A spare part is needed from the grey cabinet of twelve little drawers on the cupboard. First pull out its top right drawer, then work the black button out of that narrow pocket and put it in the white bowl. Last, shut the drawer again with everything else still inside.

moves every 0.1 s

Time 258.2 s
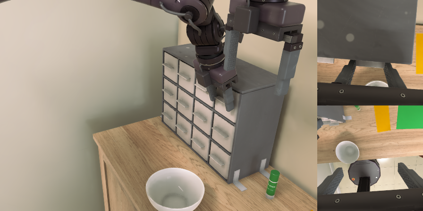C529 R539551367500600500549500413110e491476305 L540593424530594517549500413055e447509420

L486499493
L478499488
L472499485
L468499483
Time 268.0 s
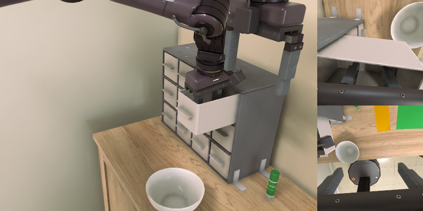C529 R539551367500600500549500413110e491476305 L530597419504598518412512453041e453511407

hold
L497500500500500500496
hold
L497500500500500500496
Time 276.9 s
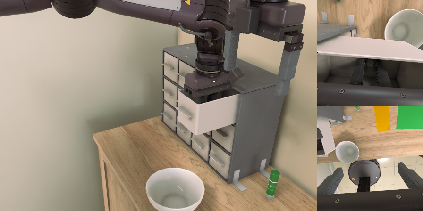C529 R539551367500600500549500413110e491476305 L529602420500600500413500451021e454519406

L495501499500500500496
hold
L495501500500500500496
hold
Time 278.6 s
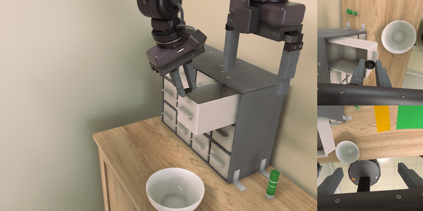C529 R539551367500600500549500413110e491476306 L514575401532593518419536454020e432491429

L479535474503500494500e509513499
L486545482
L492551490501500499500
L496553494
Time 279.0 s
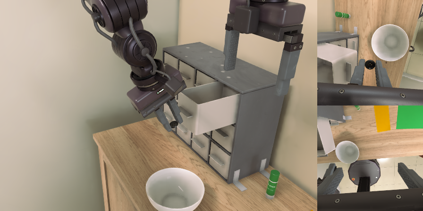C529 R539551367500600500549500413110e491476306 L508590393537591521421542455020e438499429

L498552495499501502500
L499552497496501506500
L500551499495500509500
L502549502495500509500
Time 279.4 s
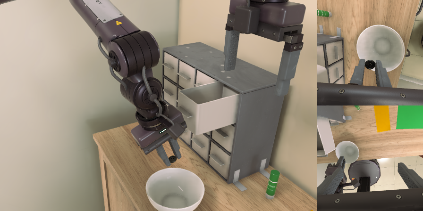C529 R539551367500600500549500413110e491476305 L508617392530594517418534454020e444514427

L503541502495500507500
L502528502496500505500
L500516501498500503500
hold
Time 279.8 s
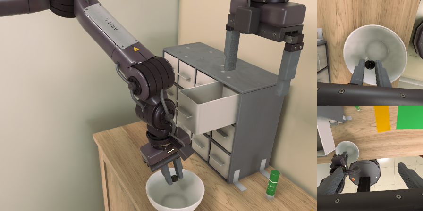C529 R539551367500600500549500413110e491476305 L509631393521597512415524452020e446523425

hold
hold
L499499500
hold
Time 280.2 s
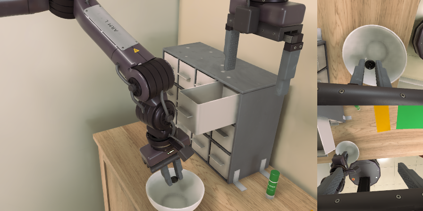C529 R539551367500600500549500413110e491476305 L509631393521597512416524452020e446523425

hold
L500499500
L501499500
hold
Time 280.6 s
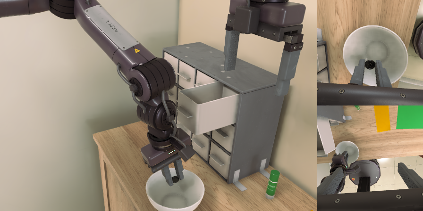C529 R539551367500600500549500413110e491476306 L510631393521597512415524452020e446523425

hold
L499507500500500501500
L498515500499500503500e505509492
L498526499498500504500e506517489
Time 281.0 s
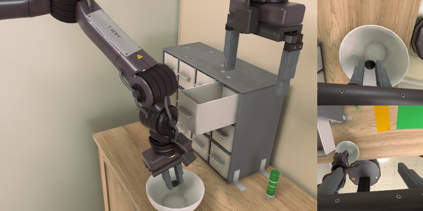C529 R539551367500600500549500413110e491477306 L510636393518598511415521452020e447525423

L499533499497500505500e506524487
L499531500497500505500e505524487
L499524500498500503500e503518489
L498517500499500501500
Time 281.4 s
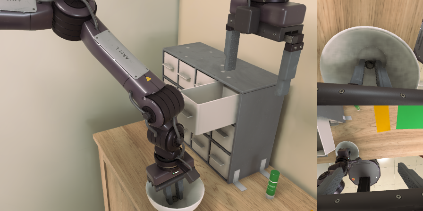C529 R539551367500600500549500413110e491476306 L510648393512599507414514452020e449534418

L498512500500500500510
L498507500500500500507
hold
L499501500
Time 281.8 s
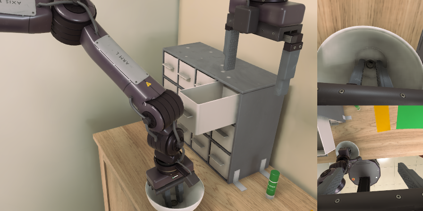C529 R539551366500600500549500413110e491476305 L510650393512599507414514451030e449536417

hold
hold
hold
hold
L497494500501500498500e497501506
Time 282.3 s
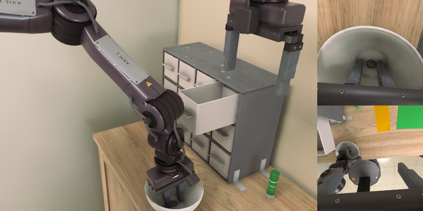C529 R539551367500600500549500413110e491476306 L510650392512599507414513451027e449536417

L496484500502500496500e494496513
L495468500504500493500e492484518
L493455500505500490500e492473519
L492449500506500490500
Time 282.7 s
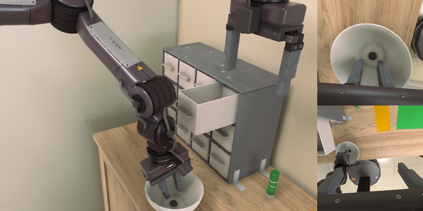C529 R539551367500600500549500413110e491476306 L508638392521597512416524452027e446529425

L491446502505500491500
L491446504503500494500
L489448505502500497500
L489448506e486469511
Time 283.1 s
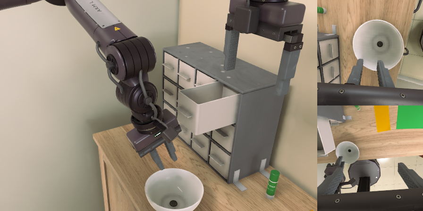C529 R539551367500600500549500413110e491477306 L504615394531594517418535454027e440516432

L489447507501500499500e485467509
L490447507e483465507
L492451509e482471506
L507466517500500501500e488484504
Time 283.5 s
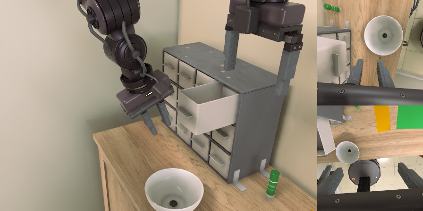C529 R539551367500600500549500413110e491476306 L500592397532593518419537455027e432501436

L522484525499500502500e497497501
L527497523499500502500e504503498
L525503518
L524502514
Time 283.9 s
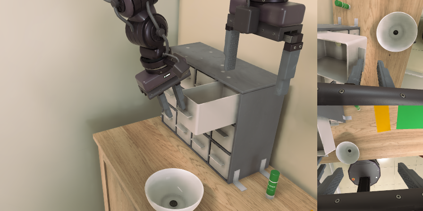C529 R539551367500600500549500413110e491477306 L511589407530594517418534454027e432501436

L525499513500500500500
L530498515
L534499518
L536500520
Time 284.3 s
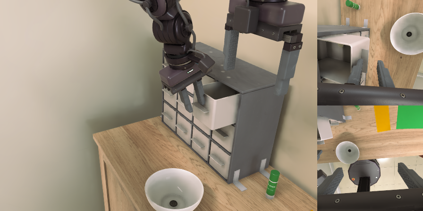C529 R539551367500600500549500413110e491476305 L524589414529594517418534454027e438504431

L534500519
L527499515
L518498510
L511498507
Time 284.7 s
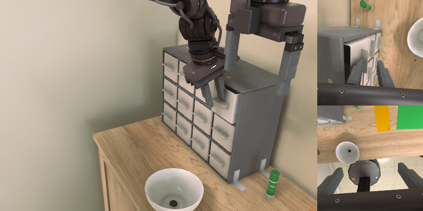C529 R539551367500600500549500413110e491476305 L536589421529594517418534454027e444507424

L507498505
L503499502
hold
hold
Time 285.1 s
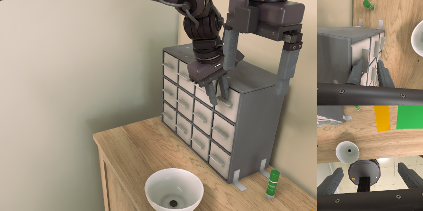C529 R539551367500600500549500413110e491476305 L538589423529594517418534454027e445508422

hold
L495499498
L489496494500500499540
L479491489500500500540
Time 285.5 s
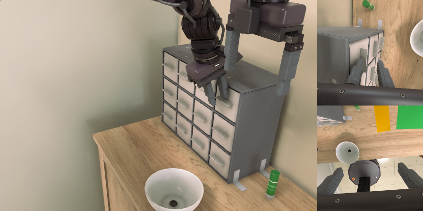C529 R539551367500600500549500413110e491477306 L537589422530594517418534454027e444507424

L471486486500500500540
L468484484500500500540
L470484485500500500540
L478488488500500500540
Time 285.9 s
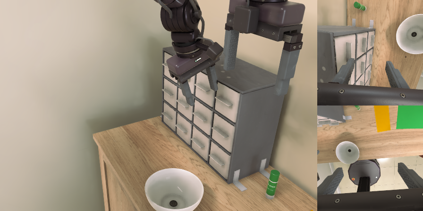C529 R539551367500600500549500413110e491476305 L525582415530594517418535454067e437502431

L486493492500500500540
L493497496500500501540
hold
hold
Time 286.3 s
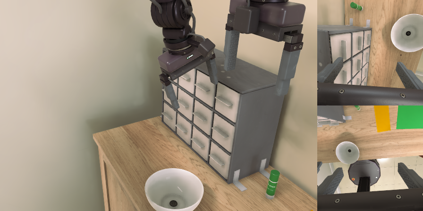C529 R539551367500600500549500413110e491477306 L521580413530594517418534454110e435501432

hold
hold
hold
hold
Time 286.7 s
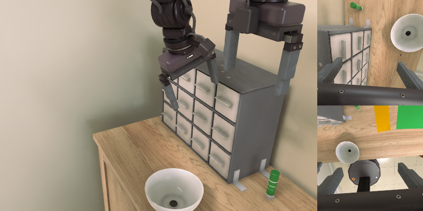C529 R539551367500600500549500413110e491476305 L521580413530594517418534454110e435500432

hold
hold
hold
hold
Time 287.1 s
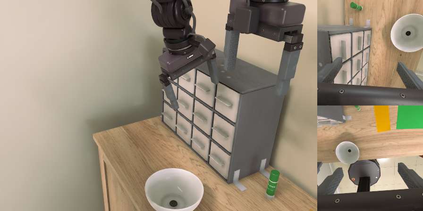C529 R539551367500600500549500413110e491476306 L521580413530594517418534454110e435500432

hold
hold
hold
hold
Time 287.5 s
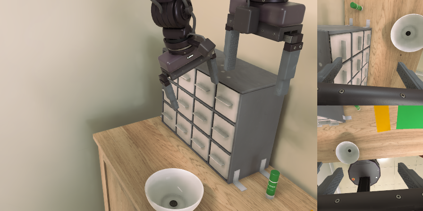C529 R539551367500600500549500413110e491476306 L521580413530594517418534454110e435500432

done
